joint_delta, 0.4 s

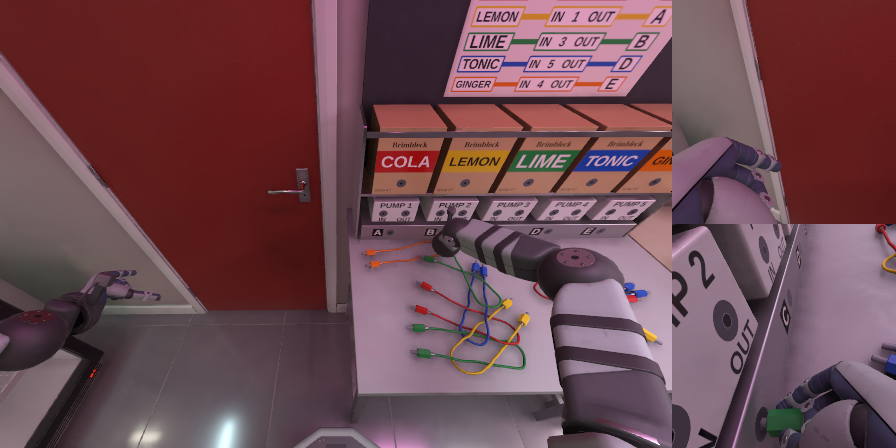R joints 92 33 57 67 45 34 72, 687 -355 50, 86 11 -50, -12 -91 -41, 0, tips 1 44 97, 12 64 105, 5 38 52, -9 36 47. L joints 138 112 65 138 75 30 -2, 406 407 193, 53 -37 -77, -58 -82 -1, 61, tips 13 11 103, 13 -89 104, 5 -37 63, -9 -34 56. Torso joints 812. Base. Head 0 45. Camera 131 1 648, 71 0 -71, 0 -100 0

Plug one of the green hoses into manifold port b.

R501523487531473514496515t510475507i501495500m500499509r500498508 L500502502502502499500501t500500500i500500500m500500500r500500500 B500500500
